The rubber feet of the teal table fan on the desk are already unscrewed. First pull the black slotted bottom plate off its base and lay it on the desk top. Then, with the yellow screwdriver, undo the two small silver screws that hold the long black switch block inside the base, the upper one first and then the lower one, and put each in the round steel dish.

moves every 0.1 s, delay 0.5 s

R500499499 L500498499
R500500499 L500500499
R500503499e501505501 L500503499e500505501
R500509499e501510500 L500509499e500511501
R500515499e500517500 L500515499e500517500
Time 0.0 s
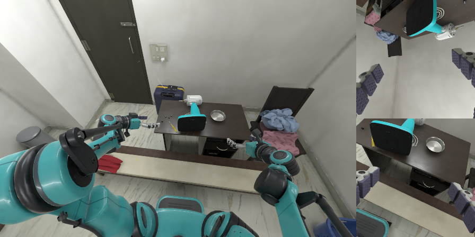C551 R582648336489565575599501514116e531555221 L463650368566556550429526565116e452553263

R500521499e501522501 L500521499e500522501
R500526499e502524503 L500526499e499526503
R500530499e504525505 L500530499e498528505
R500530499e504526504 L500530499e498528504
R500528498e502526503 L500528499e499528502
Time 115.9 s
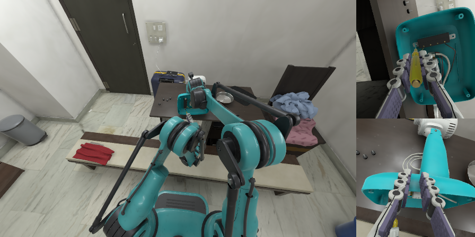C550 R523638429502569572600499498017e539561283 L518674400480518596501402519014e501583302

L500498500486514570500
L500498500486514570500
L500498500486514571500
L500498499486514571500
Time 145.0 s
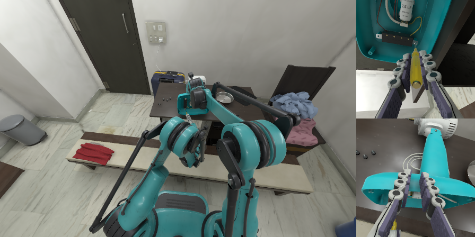C550 R523638428502569572600499498017e539561283 L519674398480519596532594488014e501583301

L499499501512488440500
L499499501514486432500
L499499501515486429500
L499500501515486428500
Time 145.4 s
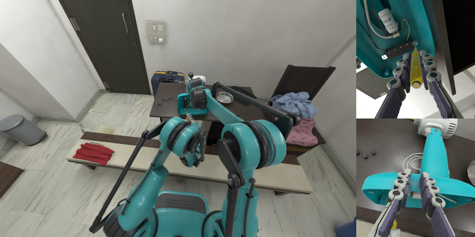C550 R523638428502569572600499498017e539561283 L519674399480519596487597478014e501583301

L499500501515486428500
L499499501515486428500
L500499502514486428500
L500499502514486428500
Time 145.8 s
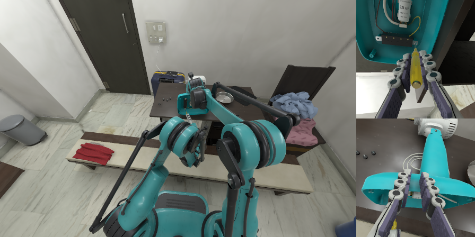C550 R523638428502569572600499498017e539561283 L519674399480519596555584495014e501583301

L500499502515486428500
L500499501515486428500
L500499501515486428500
L500499501515487428500
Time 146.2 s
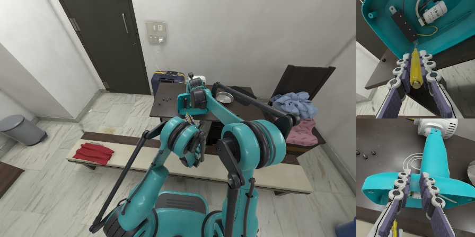C550 R523638428502569572600499498017e539561283 L519674399480518596595528515014e502583301

L500499502515487428500
L500499502514487431500
L500499502511491450500
L500499502506495472500
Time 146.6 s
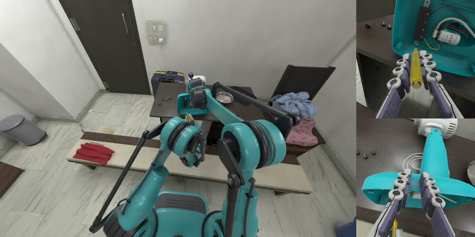C550 R523638429502569572600499498017e539561283 L519674399479519596581449528014e502583301

L500499502503498488500
hold
hold
hold
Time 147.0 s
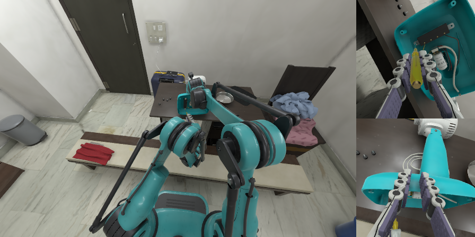C550 R523638429502569572600499498017e539561283 L519674399479519596517404523014e502583301

hold
hold
hold
L500498500
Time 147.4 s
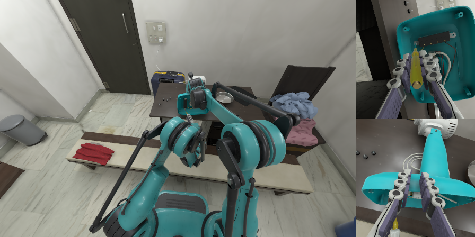C550 R523638429502569572600499498017e539561283 L519674399479519596501402520014e502583301

L501498499500501503500
L501498498496505521500
L501499498491509543500
L500499498488512559500
L499500499486513566500
L499500499486514569500
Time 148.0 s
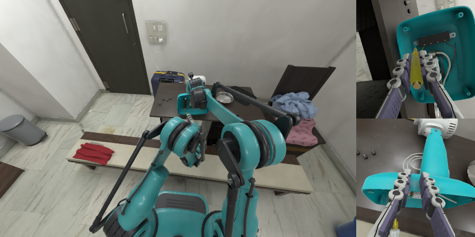C550 R523638429502569572600499498017e539561283 L519674399479519596502402520014e502583301

L499500499486514570500
L499499499486514570500
L498499499486514570500
L498498499486514570500
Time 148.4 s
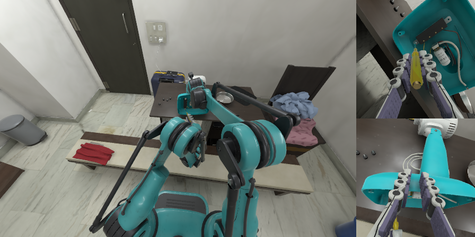C550 R523638428502569572600499498017e539561283 L519674398480519596556421527014e502583301

L498498499486514570500
L498498499486513570500
L498498499486513570500
L498498499486514570500
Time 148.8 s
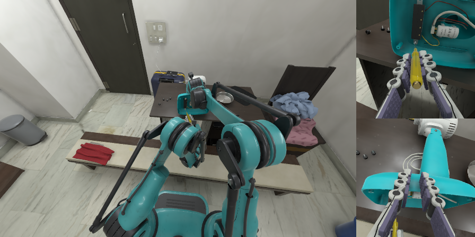C550 R523638428502569572600499498017e539561283 L519675398480519596595480524014e502583301

L499497499486514570500
L499497499486514570500
L499497500487513567500
L499498501490510548500
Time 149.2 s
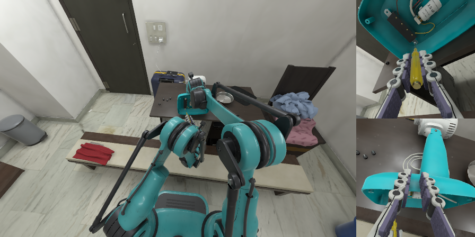C550 R523638428502569572600499498017e539561283 L518675398480519596575566503014e502583301

L499498503495505523500
L499499502503498488500
L500499501509492460500
L500500501512488441500
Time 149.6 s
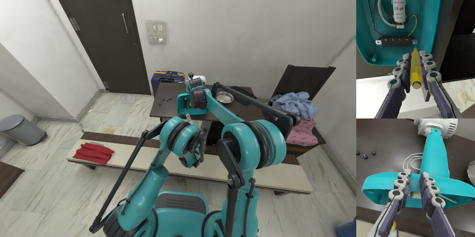C550 R523638428502569572600499498017e539561283 L518674398480519596515598484014e501583301

L500500501514486433500
L500500501515486430500
L501500501515486429500
L501499501515486429500
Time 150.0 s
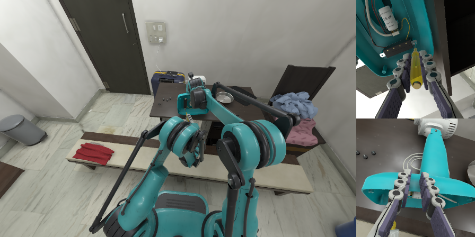C550 R523638428502569572600499498017e539561283 L518674399480519596494598479014e501582301

L501499502514486429500
L501499502515486429500
L501499502515486429500
L501498502515486429500
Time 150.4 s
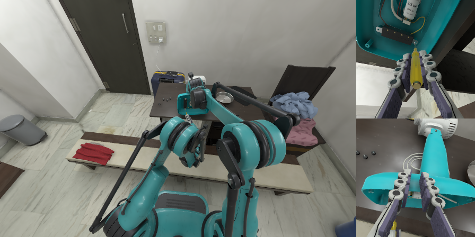C550 R523638428502569572600499498017e539561283 L518675399480519596571571501014e502583301

L501498502515487429500
L500498502515487428500
L500498502515487428500
L500497502515486428500
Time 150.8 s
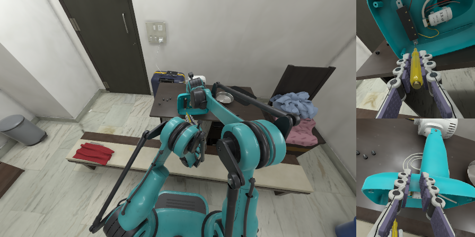C550 R523638429502569572600499498017e539561283 L519675399479519596598508520014e502583301

L500497502514487432500
L500498502510491451500
L500499502506495472500
L500499502
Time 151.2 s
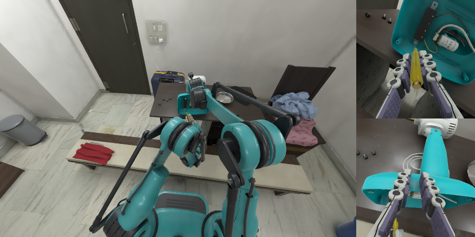C550 R523638429502569572600499498017e539561283 L519674399479519596569433528014e502583301

hold
L500499502501500498500
hold
hold
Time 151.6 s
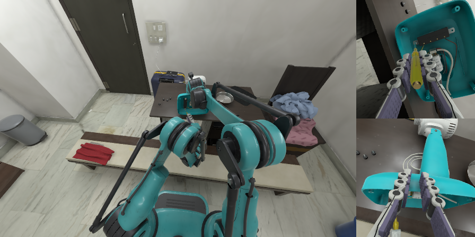C550 R523638429502569572600499498017e539561283 L519674399479519596506402521014e502583301

hold
hold
L499498500
L499498499500501503500
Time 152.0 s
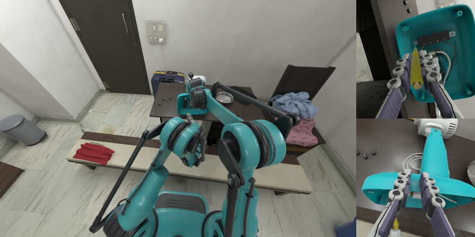C550 R523638429502569572600499498017e539561283 L519674399479519596502402520014e502583301

L499498498496505522500
L499499498492509543500
L499500498488512559500
L499500498486513567500
L499500499486513569500
L499500499486514570500
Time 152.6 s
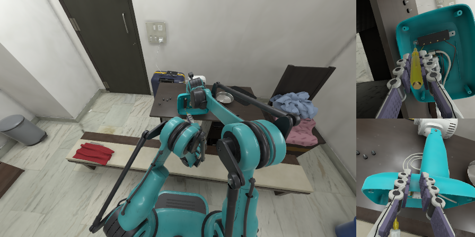C550 R523638428502569572600499498017e539561283 L519674399480519596509403521014e502583301

L498500499486514570500
L498499499486514571500
L498499499486514571500
L498498499486514571500
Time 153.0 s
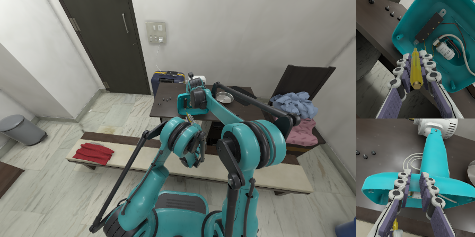C550 R523638428502569572600499498017e539561283 L519674398480519596565429528014e502583301

L498498499486513570500
L498498499486513570500
L498497499486513571500
L498497499486514571500
